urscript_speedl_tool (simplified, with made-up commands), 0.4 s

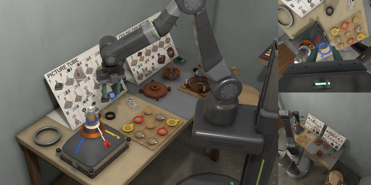R -119 939 1312, 0 100 0, 89 0 46, 48. Base. Camera 1198, 0 58 81, 100 0 0

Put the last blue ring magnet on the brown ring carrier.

speedl(in_tool([-0.088, -0.200, -0.046, -0.01, 0.01, 1.27]), a=5)
rq_move(164)
set_base([0.000, 0.000, 0.000])
